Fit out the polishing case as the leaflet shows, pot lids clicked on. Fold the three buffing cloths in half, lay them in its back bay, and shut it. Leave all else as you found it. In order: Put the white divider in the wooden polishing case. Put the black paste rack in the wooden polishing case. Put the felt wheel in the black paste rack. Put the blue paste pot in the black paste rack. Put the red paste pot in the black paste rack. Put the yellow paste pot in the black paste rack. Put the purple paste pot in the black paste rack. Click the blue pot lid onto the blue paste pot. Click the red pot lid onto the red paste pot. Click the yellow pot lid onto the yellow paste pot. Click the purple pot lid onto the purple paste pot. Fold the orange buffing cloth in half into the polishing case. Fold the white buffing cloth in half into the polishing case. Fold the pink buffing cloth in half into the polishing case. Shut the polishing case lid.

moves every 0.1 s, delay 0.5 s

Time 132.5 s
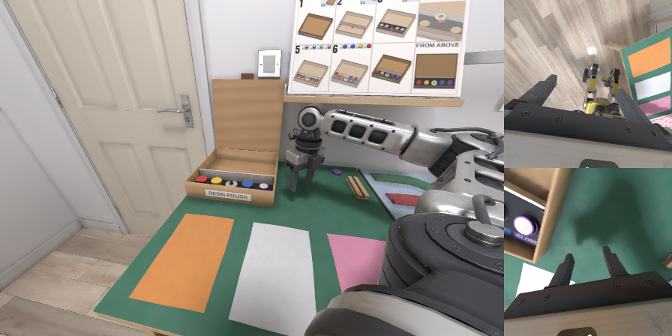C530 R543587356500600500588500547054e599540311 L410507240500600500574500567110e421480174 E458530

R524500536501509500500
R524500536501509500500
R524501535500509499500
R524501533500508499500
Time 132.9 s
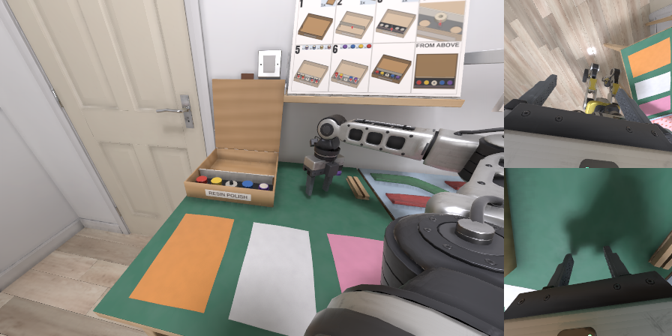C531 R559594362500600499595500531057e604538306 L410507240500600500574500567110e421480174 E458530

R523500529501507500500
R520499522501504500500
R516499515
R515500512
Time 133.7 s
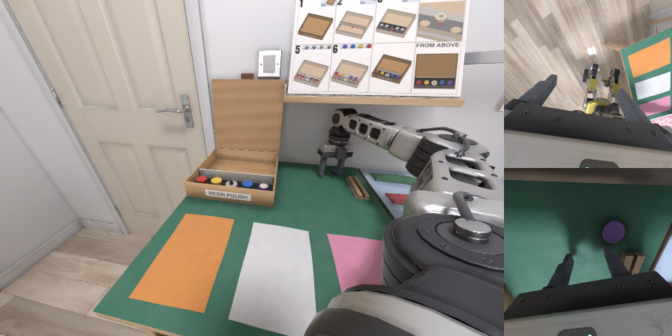C531 R580595390499600499600501507057e592543319 L410507240500600500574500567110e421480174 E458530

R509504506
R505506503
R501507501
R500506500
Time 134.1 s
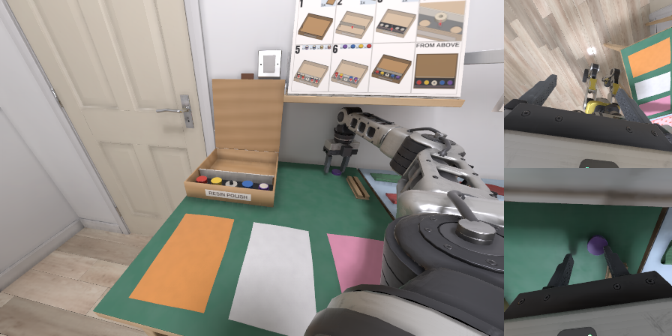C531 R587595395499600500600501507057e587544323 L410507240500600500574500567110e421480174 E458530

R500504500
hold
hold
hold
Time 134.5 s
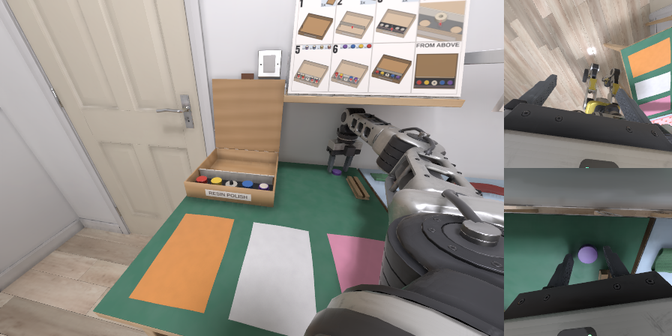C531 R591596397499600500600501507057e583545326 L410507240500600500574500567110e421480174 E458530

R500500500500500500472
hold
hold
hold
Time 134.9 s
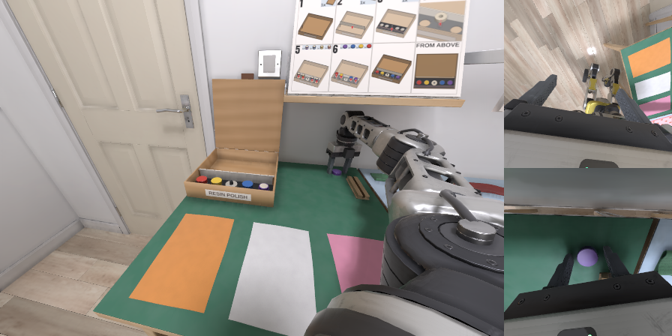C531 R591598397500600500600500507057e583545326 L410507240500600500574500567110e421480174 E458530

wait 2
R498495500500500500504
R494490498
R483491491500497500500
R472495482500493500500
R467497474500490500500
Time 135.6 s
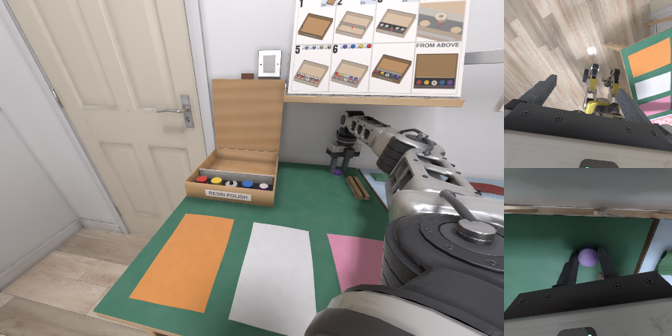C531 R591598397500600500600500507036e583545326 L410507240500600500574500567110e421480174 E458530

R466499469500489500500
R467500465499487500500
R469500462499485501500
R470500460499484501500
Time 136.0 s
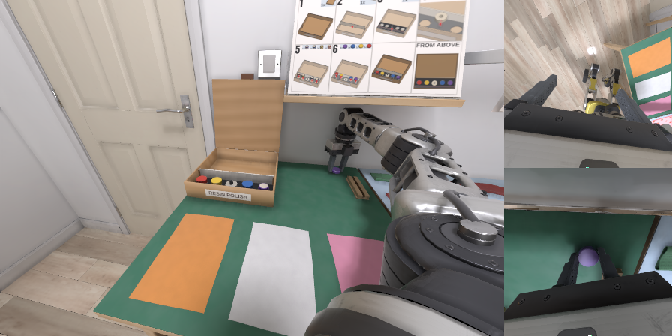C531 R587595396500600500600500509036e586544324 L410507240500600500574500567110e421480174 E458530

R471500460499484500500
R471499462499484500500
R470498463499484501500
R468491470500484501500e502502498
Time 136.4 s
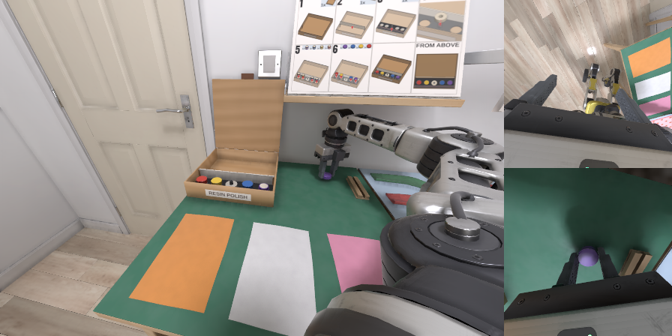C531 R573594383501600501596499526036e597541315 L410507240500600500574500567110e421480174 E458530

R465482479500485500500
R462476489499486500500
R461474496499486500500
R459478501500488500500
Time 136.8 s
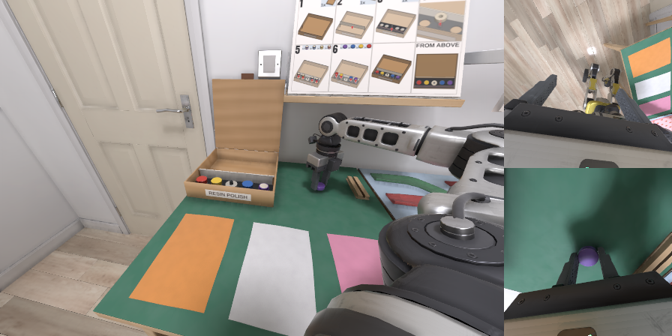C531 R560594366501600500587499549036e602537308 L410507240500600500574500567110e421480174 E458530

R456485505500491500500
R454492507500493500500
R453498509500495501500
R461501508500496501500
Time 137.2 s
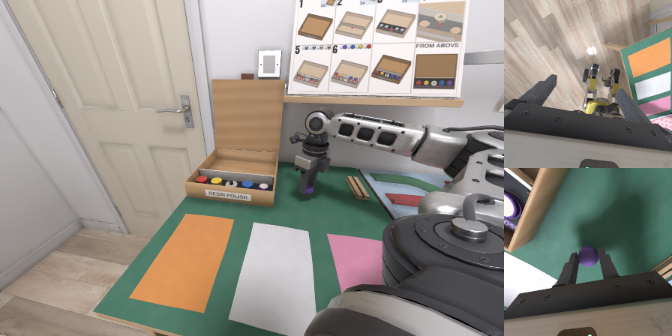C530 R544587356501600500574499568036e600539311 L410507240500600500574500567110e421480174 E458530

R472501506500497500500
R484501503
hold
hold
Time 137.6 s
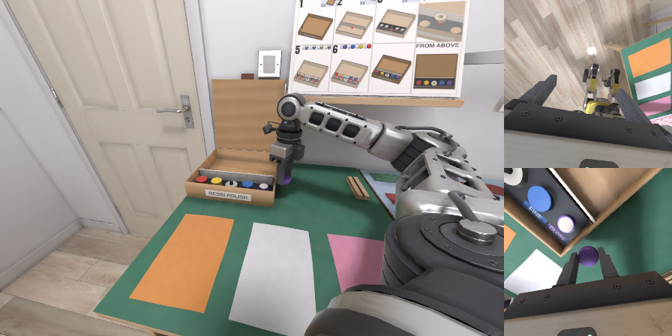C531 R525580357501600500562499578036e586543324 L410507240500600500574500567110e421480174 E458530

hold
hold
hold
hold
